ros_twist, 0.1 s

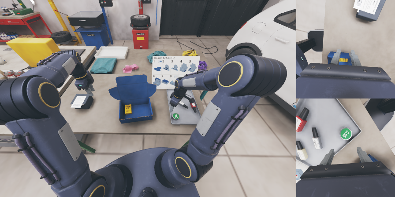R 399 -295 996, 0 1 -100, -61 79 1, 74. L 541 232 1131, 0 0 -100, 100 -8 0, 32. Base. Camera 47 -18 1589, 61 -14 -78, -23 -97 0

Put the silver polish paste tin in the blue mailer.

right_twist: {linear: {x: -0.097, y: -0.049, z: -0.021}, angular: {x: 0.01, y: 0.00, z: 0.74}}
right_gripper: {position: 0.074}
left_twist: {linear: {x: 0.000, y: 0.000, z: 0.000}, angular: {x: 0.00, y: 0.00, z: 0.00}}
left_gripper: {position: 0.032}
cmd_vel: {linear: {x: 0.000, y: 0.000}, angular: {z: 0.00}}
